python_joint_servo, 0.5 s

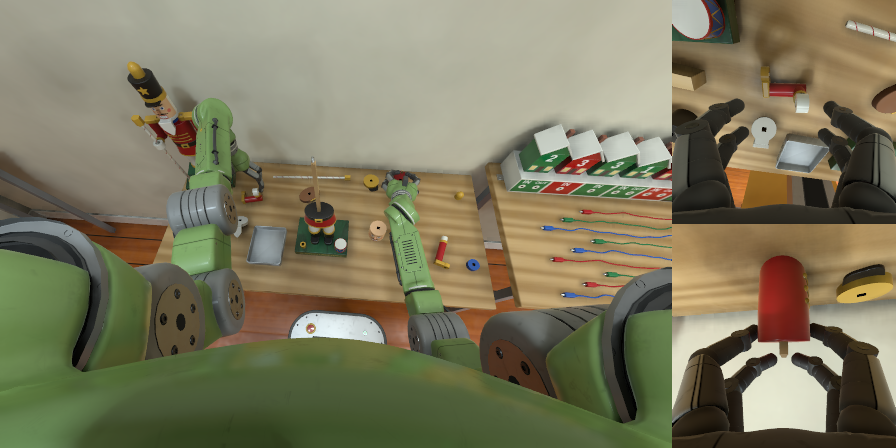R joints -9 -20 41 66 -22 -37 -44, 629 -180 76, 85 -14 -50, 17 99 0, 50, tips 18 -32 146, 18 33 146, -18 16 143, -18 -16 143. L joints 18 16 58 14 41 -122 128, 538 346 94, -17 -4 -98, 24 -97 0, 88, tips 18 52 147, 18 -52 147, -18 -51 147, -18 51 147. Torso joints 694. Base. Camera 95 6 799, 43 3 -90, 8 -100 0
right.servo_j([-0.157, -0.357, 0.718, 1.149, -0.385, -0.642, -0.759])
right.gripper.move(0.050)
right.move_thumb(0.018, -0.032, 0.146)
right.move_index(0.018, 0.033, 0.146)
right.move_middle(-0.018, 0.016, 0.143)
right.move_ring(-0.018, -0.016, 0.143)
left.servo_j([0.308, 0.284, 1.010, 0.249, 0.718, -2.123, 2.231])
left.gripper.move(0.088)
left.move_thumb(0.018, 0.052, 0.147)
left.move_index(0.018, -0.052, 0.147)
left.move_middle(-0.018, -0.051, 0.147)
left.move_ring(-0.018, 0.051, 0.147)
torso.move(0.694)
base.move(0.000, 0.000, 0.000)

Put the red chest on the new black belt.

right.servo_j([-0.142, -0.477, 0.900, 1.257, -0.135, -0.810, -0.965])
right.gripper.move(0.035)
right.move_thumb(0.019, -0.024, 0.145)
right.move_index(0.018, 0.021, 0.144)
right.move_middle(-0.018, 0.021, 0.145)
right.move_ring(-0.018, -0.021, 0.145)
left.servo_j([0.308, 0.281, 1.014, 0.250, 0.719, -2.124, 2.232])
left.gripper.move(0.089)
left.move_middle(-0.018, -0.051, 0.146)
left.move_ring(-0.018, 0.052, 0.146)
